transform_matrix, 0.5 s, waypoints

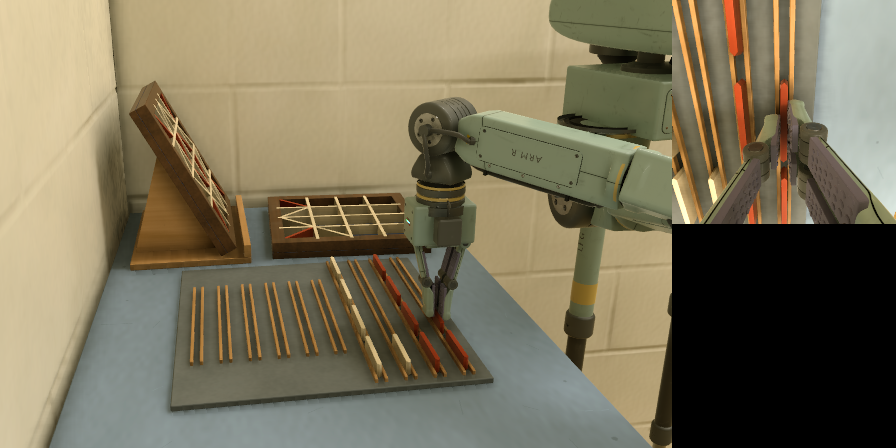R 514 46 858, 0 1 -100, -98 19 0, 5. Base. Camera 956 851 1281, -33 -89 -32, -94 34 0
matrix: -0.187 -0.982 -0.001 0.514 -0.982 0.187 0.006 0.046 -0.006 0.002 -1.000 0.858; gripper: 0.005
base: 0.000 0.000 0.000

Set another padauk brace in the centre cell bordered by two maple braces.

matrix: -0.177 -0.984 -0.001 0.514 -0.984 0.177 0.004 0.013 -0.003 0.002 -1.000 0.899; gripper: 0.000
